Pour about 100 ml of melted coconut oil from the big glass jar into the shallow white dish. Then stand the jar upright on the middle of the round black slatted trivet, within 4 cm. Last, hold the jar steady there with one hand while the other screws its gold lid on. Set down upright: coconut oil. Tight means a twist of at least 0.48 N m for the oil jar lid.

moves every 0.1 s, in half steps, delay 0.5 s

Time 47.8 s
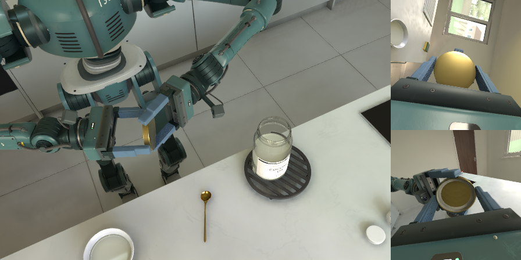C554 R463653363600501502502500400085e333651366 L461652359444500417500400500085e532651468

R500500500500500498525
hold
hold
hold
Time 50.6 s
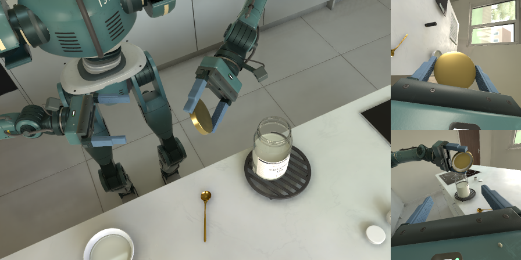C554 R448667381600508506506500400110e321672375 L491656371458532415452413490085e534633491

R609558498499494510500 L554504520508492447500
R613542480499496508500 L554502520508492447500
R598526470499498506500 L546502517509492455500
R570512469e576422488 L533502510505494468500
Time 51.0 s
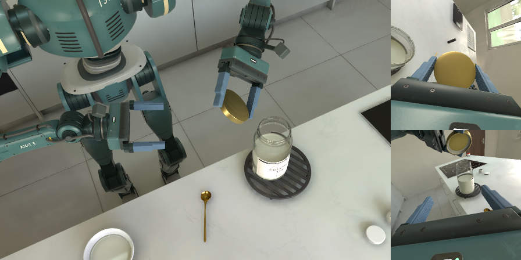C554 R471683387598517511511500401110e346683372 L510658379479549416423438482085e533632499

R552504465500502502500e554468504 L521502508505496476500
R548500465e542528523 L519500508504498478500
R543504472e539548530 L519498506502498480500
R539506476e537536528 L517500506502498482500e502510500
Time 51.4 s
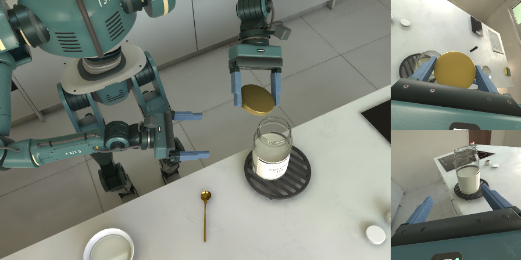C554 R495694386596524515515500401110e370675370 L522659383507558419407474474085e533632501

R526502483e526518519 L512500505501498488500
R511500493e511506507
hold
hold
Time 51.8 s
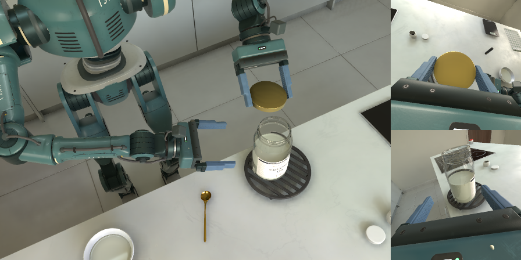C554 R507695379596525515515501401110e380676373 L528660385520558421405493471085e533631502

R502500498
R508506501
R518512504500500502500
R535516508
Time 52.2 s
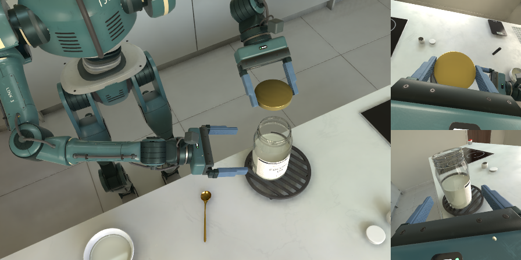C554 R511696377596525515515500401110e384679376 L530660386525557422405500470085e533633502

R549516509
R555514510
R557512508
R555506508
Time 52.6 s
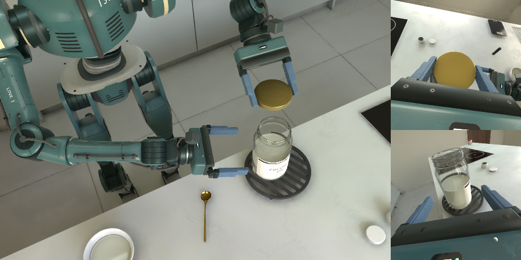C554 R513696377596525514515500401110e386680377 L530660386525557422405500470085e533633502

R548504507
R534502504498502502500
R520502502
R508502501
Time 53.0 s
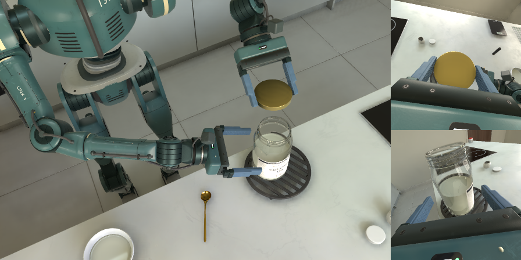C554 R523699379596526515515500401110e399682387 L530660386525557422405500470085e533633502

hold
hold
R500500500500500500460
R500500500500500500460
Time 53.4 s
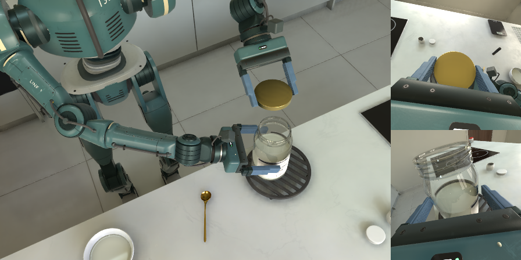C554 R533700380595526514515500401110e409679395 L530660386525557422405500470085e533633502

R500500500500500500460
R500500500500500500460
R500500498500500500490
R500500498500500500490
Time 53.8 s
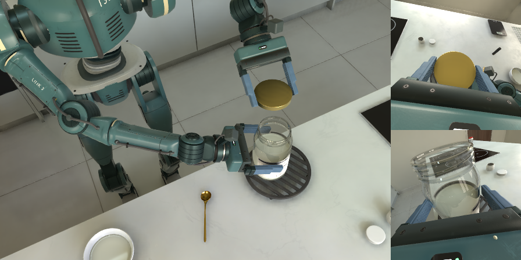C554 R533700380595526514515499401110e409679395 L530660386525557422405500470085e533633502

R500500498500500500490
hold
hold
hold
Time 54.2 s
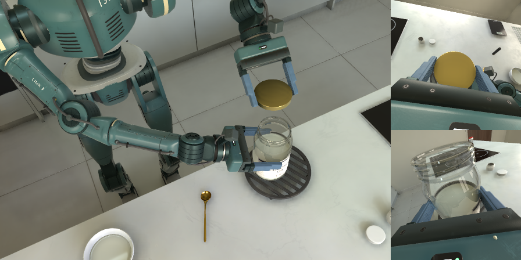C554 R533700380595526514515500401093e409679395 L530660386525557422405500470085e533633502

hold
L500504498502492500500
L502510496502484500500
L503518490502470500500
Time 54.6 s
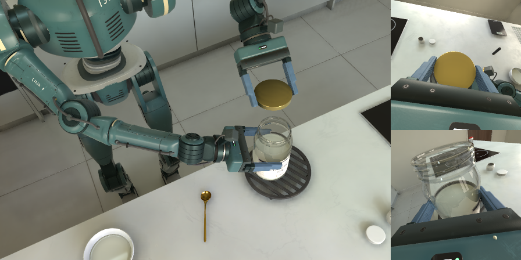C554 R533700380595526514515500401093e409679395 L530660386525557422405500470085e533633502

L505526488500458500500
L504534482500452500500
L504540480500452500500
L506542479500460500500
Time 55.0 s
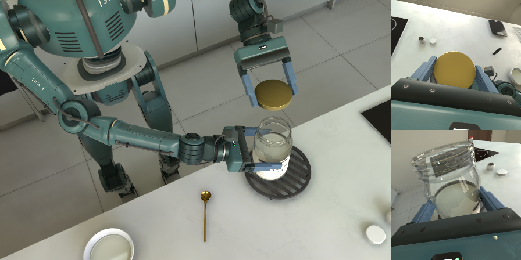C554 R533700380595526514515500401093e409679395 L530660385528557423406500466085e533632500

L506540481500472500500e487488434
L507528487500486500500
R500500500 L507514493
hold
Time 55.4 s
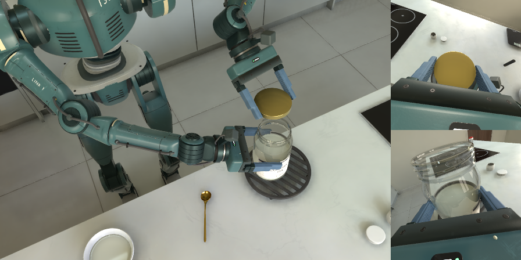C554 R533700380595526514515500401093e409679395 L531667382550558436421500438085e532627484

hold
L500500500
hold
hold
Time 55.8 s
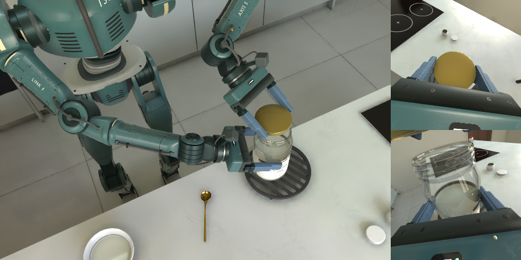C554 R533700380595526514515500401093e409679395 L532674378561558446433500425085e530626474

L502504498
L502510496
L500512496
L500510496
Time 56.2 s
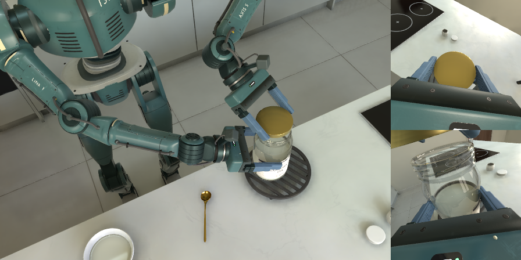C554 R533700380595526514515500401093e409679395 L533674378561558446433500426085e530626474

L502510496
L502510496
L500508498
L500508500
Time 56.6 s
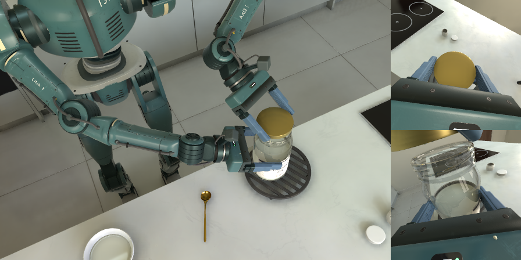C554 R533700380595526514515500401093e409679395 L533676378561558446433500426085e530626474

L500510500
L500510500
L500508500
L500508500
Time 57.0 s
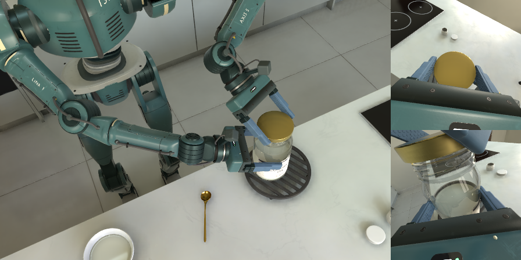C554 R533700380595526514515500401093e409679395 L533678377561558446433500426085e530627473

L500510500
L500500500500500500500
hold
hold
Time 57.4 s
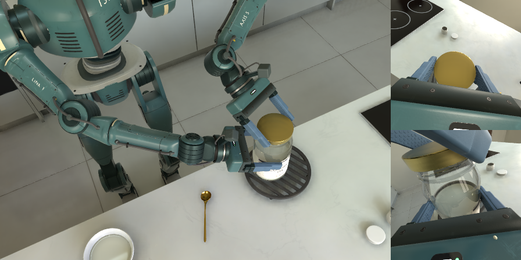C554 R533700380595526514515500401093e409679395 L533680377561558446433500426085e530628472

hold
hold
hold
L498502500502514500500
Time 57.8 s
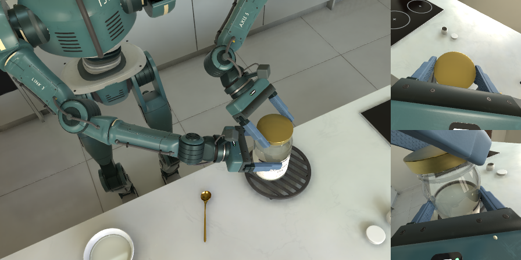C554 R533700380595526514515500401093e409679395 L533680377561558446433500426085e530629472

L498502498502530500500
L498502498502536500500
L498502498502536500500
L498504500502538500500
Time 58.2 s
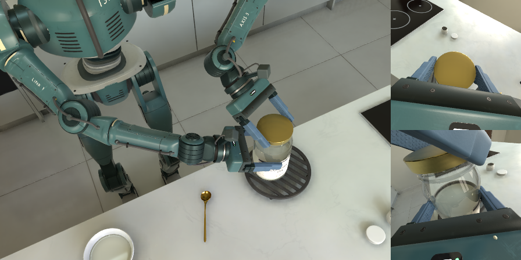C554 R533700380595526514515500401093e409679395 L533680377561558446433500426085e530629472

L498504500502538500500e507524543
L498504500502536500500
L498504500502534500500
L498504500502536500500
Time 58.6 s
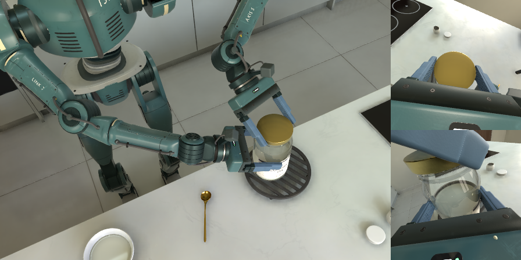C554 R533700380595527514515500401093e409679395 L533680376548558434419500441085e533631482

L498506502502536500500e502514522
L498506502502536500500
L498506502502536500500
L500506502502536500500
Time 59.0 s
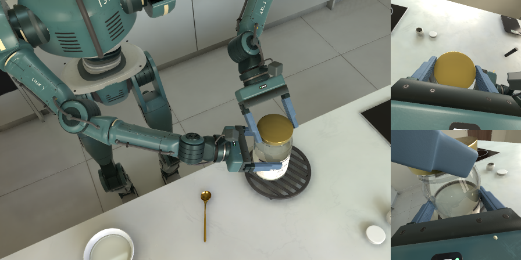C554 R533700380595527514515500401093e409679395 L532680376527558423406500467085e534635491

L500506502502536500500
L500506502502536500500
L500506502502536500500
L500506502500536502500
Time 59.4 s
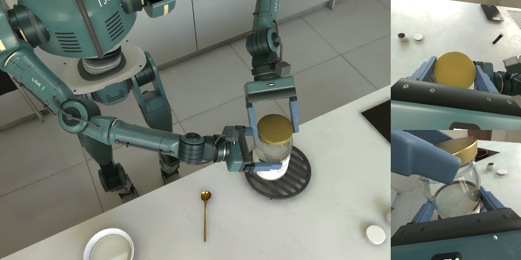C554 R533700380595527514515500401093e410679395 L531680376505558419400500494085e534637494

L500506502500536502500
L500506502502538500500
L500506502502536500500
L500504502500526500500
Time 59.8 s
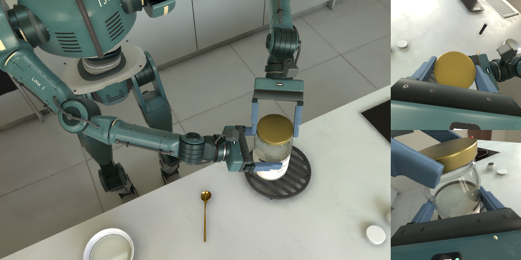C554 R533700380595527514515500401093e410679395 L530680376483559421402501521085e535641494

L500504500500518500500e498496482
L500504500502514500500
L500502500502514500500
L500502500502512500500
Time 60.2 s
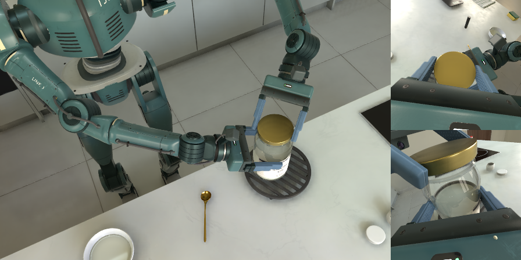C554 R534700380595527514514500401093e410679395 L530680376462558428412500547085e535644488

L500502500502512500500
L500502500502510500500
L500502500502508500500
L500502500502508500500
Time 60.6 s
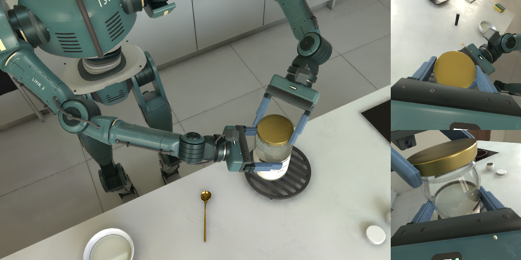C554 R534700380595527513514500401093e410679395 L530681377453558433418501557084e535644485

hold
L500502500502506500500
L500502502502508500500
hold
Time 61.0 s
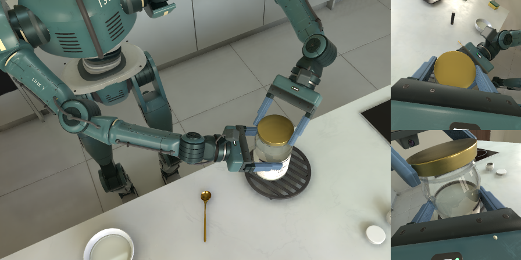C554 R534700380596527513513500401093e410679395 L529681377450558436422501562084e535644483

L500502500502506500500
L500502500502508500500
hold
L500502500502506500500
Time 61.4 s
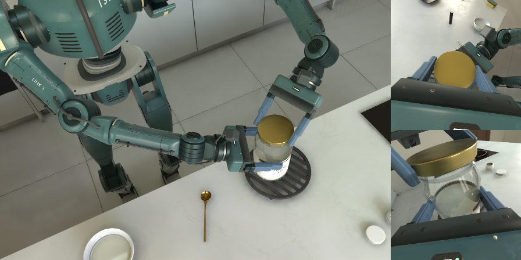C554 R534700380596527513513500401093e410679395 L529681377448558437424501565084e535644482

L500502502502508500500
hold
L500502500502506500500
L500502500502508500500e499512488
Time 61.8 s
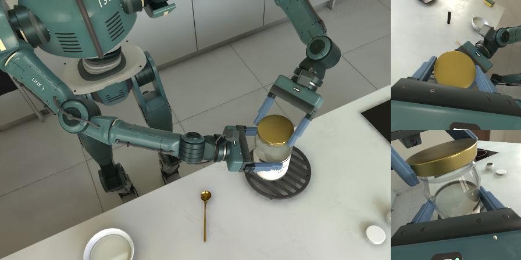C554 R534700380596527513513500401093e410679395 L529681377446558439426501567084e535644481

hold
L500502502500506500500
L500502502502508500500
L502502502502510500500
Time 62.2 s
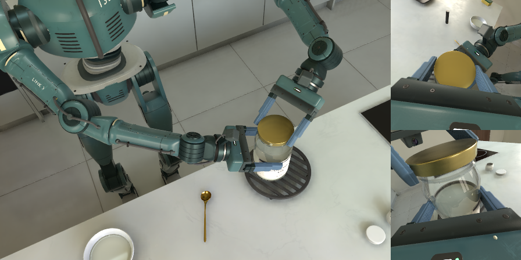C554 R534700380596527513513500401093e410679395 L529681377445558440427501568084e534645480

L500502502502514500500
L500502502502514500500
L500502502502514500500
L500502502502516500500e495512473
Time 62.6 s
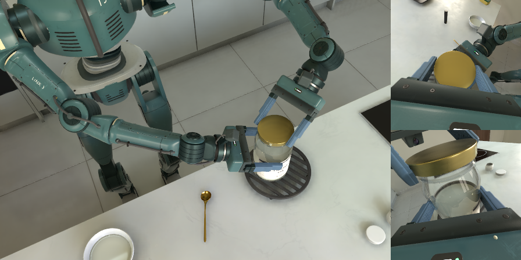C554 R534700380596526513513500401093e410679396 L529681377443558442429501570084e534646479

R500500500500500500500 L500500500500498500500e499500506
hold
hold
hold
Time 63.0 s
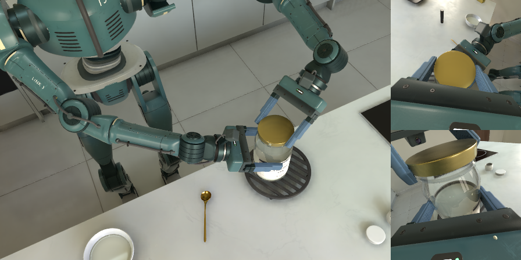C554 R534700380596526512512500401093e410679396 L529681377439558446434501575084e534647476

hold
L500500498500502500500
L500500500500508500500
L500500500500510500500
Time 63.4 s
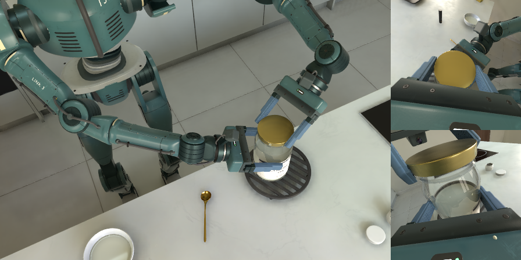C554 R534700380596526513513500401093e410679396 L529681377439558446434501575084e534647476

L498500500500512500500e496512481
hold
L496500502500508500500
hold
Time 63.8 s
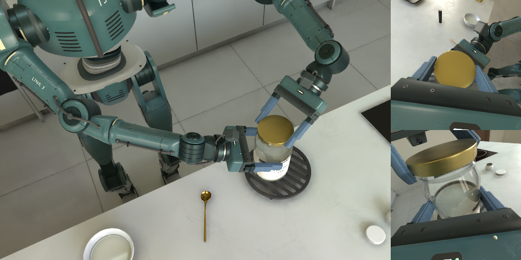C554 R534700380596526512512500401093e410679396 L529681377438558447435501576084e534647475

hold
hold
R498500502500494500517 L496500502500506500522
hold
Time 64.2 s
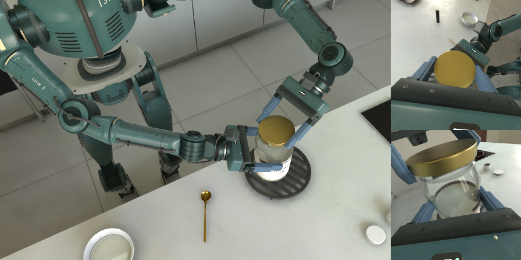C554 R534700379596526510510500401093e409679395 L529681377437558449438501578084e533648473

hold
hold
hold
hold
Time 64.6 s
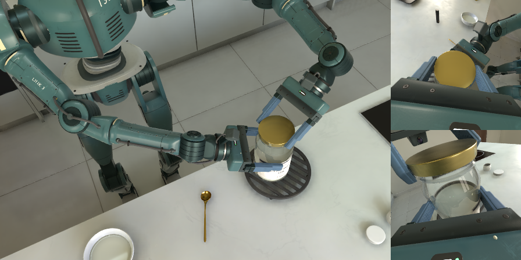C554 R534700379596526510510500401093e410679395 L529681377436558449438501579084e533648473

hold
hold
hold
L502494500
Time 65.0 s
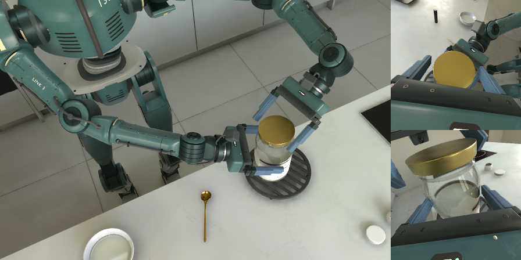C554 R534701380596526512512500401110e410679396 L529681377435558451440501580106e533648472

R498500500 L502486500
R492500499 L504470502500498500500
R484498498 L504456504502494500500
R466496494 L497454506504482500500
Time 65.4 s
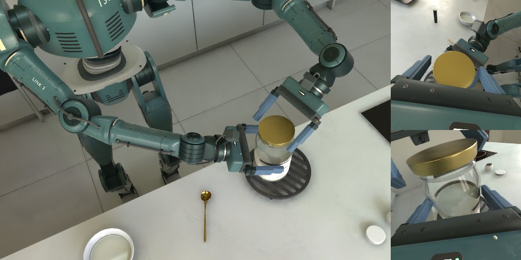C554 R534700380596526512513500401110e410679396 L529681377435558451440501580106e533648472

R448496494 L489462507506470501500
R429492490500502500500 L483478508508458503500
R415488487e405478425 L479490508510448503500
R406486480500504500500e401460427 L479494508510446503500
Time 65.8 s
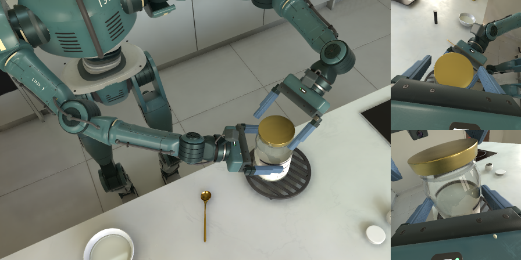C554 R533700380596526512513500401110e407680393 L530676377436558450439501579106e533646473

R400484473500508500500e397476445 L479496508510448503500
R395480469502510500500 L479498510512446503500
R387474464502514498500 L477496510512444503500
R382472459500516498500 L477494512510442503500
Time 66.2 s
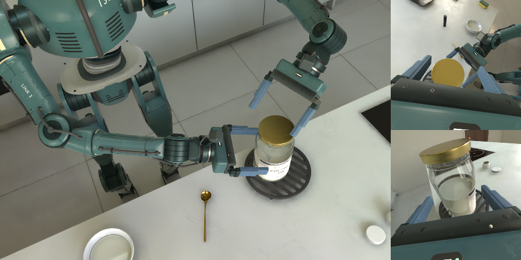C554 R520699378596527511511500401110e390679379 L527669379450560438421496561106e535643487

R382474455498516500500 L478496514510442503500
R382474455498516500500 L480496516512442503500
R382474455500514500500 L480494516512440503500e497468474
R382474455500514500500 L480494516510440503500e494460463
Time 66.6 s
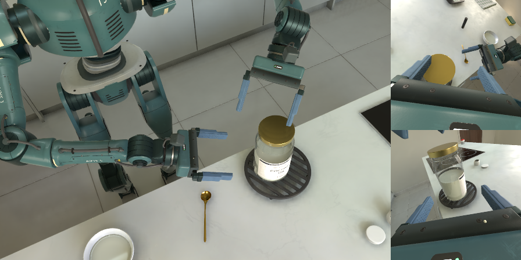C554 R497696372596527504504501400110e366680371 L522668381476565428403491523106e535639496

R384474457500516500500 L480496516510442503492
R390476460500514500500 L481512512510442503500
R400478461500512500500 L483534506510442503492
R425484468498510500500 L488568499510444505492
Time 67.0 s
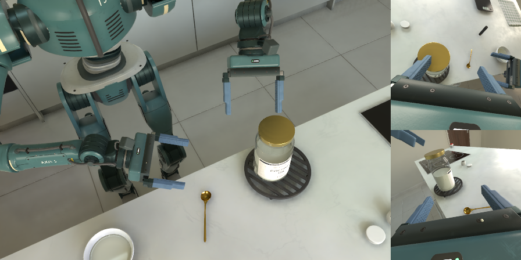C554 R471690363596526493492500400110e340681372 L517667384506571429403488480106e534634494

R452490481498506500500 L493598491510444505492e480502403
R477496489500504500500 L498616484510444503492e473518393
L496626481510446503492e467534392
L496622483508450503492e466550404
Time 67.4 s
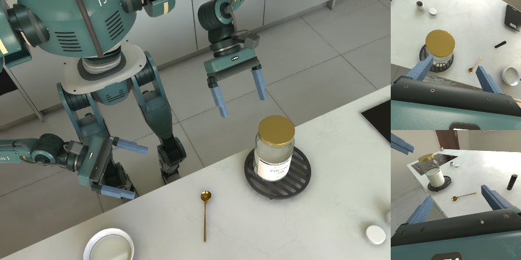C554 R446685355595526483482501402110e317674378 L512669387533576444421489440094e532627481

L496610485508454503492e465552418
L495584489506464503500
L497552492504478500500
R500498502 L498526496502490500500
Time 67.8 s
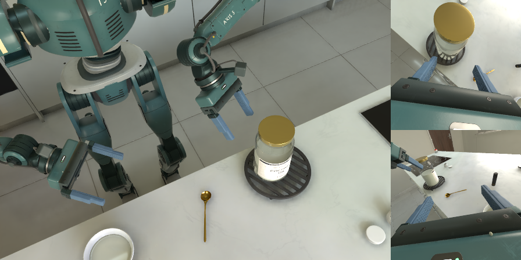C554 R437683351594526478477500403110e312671380 L511691385550581468454494412078e526631458

hold
hold
hold
hold
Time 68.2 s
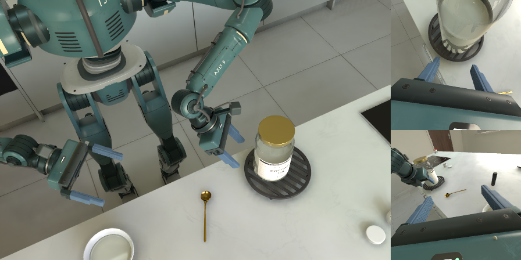C554 R437683351594526478477500403110e312671380 L510713382555583489483498401070e519641444

L500508500
L502516500500498500500
L504530500
L506538501500498502500
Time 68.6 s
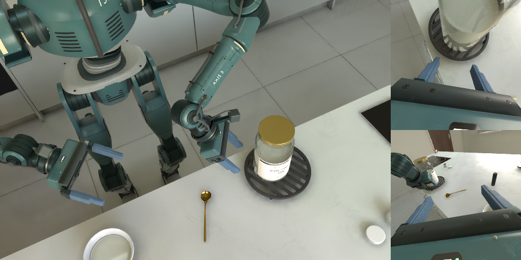C554 R437683351594526478477500403110e312671380 L510715381555583491486499401070e519642443

L510538499502498502500
L518528498502498500500
L522516498500498500500
L530506497e504496504
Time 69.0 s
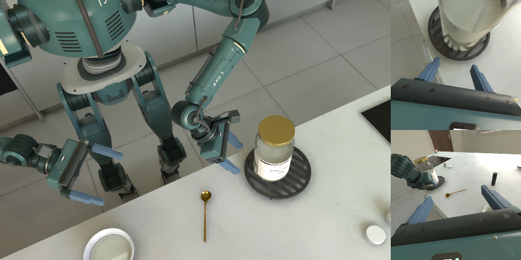C554 R437683351594526478477500403110e312671380 L510717381556583492487499401070e519644443

L536502498e505494507
L544504499
L548506499
L547506497
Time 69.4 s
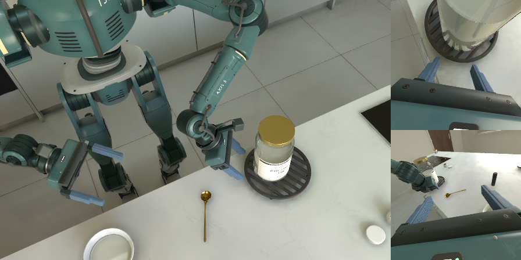C554 R437683351594526478477500403110e312671380 L513724381555583494488500401070e519647443

L545506497
L547506497
R502500498 L546506499
L546506499
